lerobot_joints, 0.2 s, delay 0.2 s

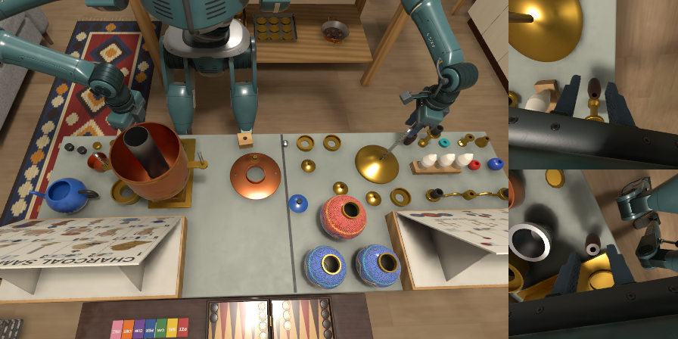R joints 97 51 -123 133 -106 67 9, 304 -188 78, -1 1 -100, -97 26 1, 38. L joints 109 95 -125 78 -88 74 -125, 313 644 90, 0 0 -100, -95 30 0, 36. Torso joints 357. Base. Camera 777 129 770, -43 4 -90, 3 100 2
{"right_j1.pos": 96.9, "right_j2.pos": 51.3, "right_j3.pos": -122.5, "right_j4.pos": 133.1, "right_j5.pos": -105.8, "right_j6.pos": 67.1, "right_j7.pos": 8.8, "right_grip.pos": 35, "left_j1.pos": 109.0, "left_j2.pos": 95.2, "left_j3.pos": -124.6, "left_j4.pos": 77.7, "left_j5.pos": -88.3, "left_j6.pos": 74.3, "left_j7.pos": -124.6, "left_grip.pos": 33, "t1.pos": 357.1, "forward.pos": 0.0, "left.pos": 0.0, "turn_left.pos": 0.0}

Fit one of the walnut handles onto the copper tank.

{"right_j1.pos": 96.9, "right_j2.pos": 51.3, "right_j3.pos": -122.5, "right_j4.pos": 133.1, "right_j5.pos": -105.7, "right_j6.pos": 67.2, "right_j7.pos": 8.8, "right_grip.pos": 35, "left_j1.pos": 105.8, "left_j2.pos": 90.2, "left_j3.pos": -126.9, "left_j4.pos": 66.6, "left_j5.pos": -81.7, "left_j6.pos": 70.2, "left_j7.pos": -130.3, "left_grip.pos": 33, "t1.pos": 357.1, "forward.pos": 0.1, "left.pos": 0.0, "turn_left.pos": 0.0}
